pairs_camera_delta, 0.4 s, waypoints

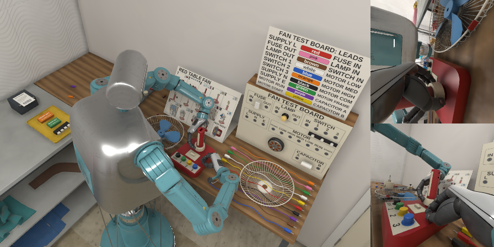R 93 191 1541, -60 12 79, 13 -96 24, 0, tips 15 41 124, 22 50 125, 4 49 124. L 69 108 1605, 27 93 25, 86 -35 38, 46, tips 19 -16 124, 21 -76 126, 5 -79 126. Base. Camera 1281, 2 -70 -71

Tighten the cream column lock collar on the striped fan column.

R: position x=+0 y=+2 z=+2 rotation rx=-0.3 ry=-0.1 rz=+0.0 thumb thumb_x=+1 thumb_y=+2 thumb_z=-1 index index_x=-1 index_y=-3 index_z=-1 middle middle_x=+0 middle_y=+0 middle_z=+0 | L: position x=+2 y=+3 z=-2 rotation rx=-0.4 ry=+0.5 rz=+0.2 grip=+6 thumb thumb_x=+0 thumb_y=+3 thumb_z=+0 index index_x=+0 index_y=-3 index_z=+0 middle middle_x=+0 middle_y=-3 middle_z=+0 | base forward=+0 left=+0 turn_left=+0.0
